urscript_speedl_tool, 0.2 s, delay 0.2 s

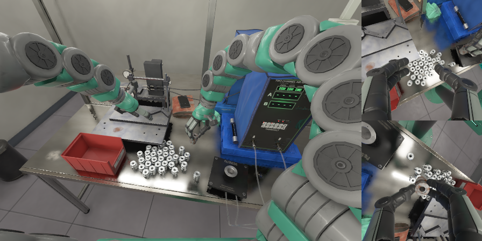R 62 501 448, -26 95 -18, -87 -31 -38, 20, tips 0 -20 145, 12 17 146, -12 18 146. L -152 417 482, 35 86 38, 81 -7 -58, 51, tips 0 35 145, 12 -34 146, -12 -34 146. Camera 1497, 0 68 73, 100 0 0

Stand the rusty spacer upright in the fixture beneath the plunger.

speedl(in_tool([-0.166, 0.143, -0.025, -0.35, 0.07, -0.35]), a=5) # right
rq_move(243) # right
set_thumb([0.000, 0.000, 0.000]) # right
set_index([0.000, 0.000, 0.000]) # right
set_middle([0.000, 0.000, 0.000]) # right
speedl(in_tool([-0.009, 0.087, 0.052, -0.23, 0.38, 0.51]), a=5) # left
rq_move(150) # left
set_thumb([0.000, 0.000, 0.000]) # left
set_index([0.000, 0.000, 0.000]) # left
set_middle([0.000, 0.000, 0.000]) # left
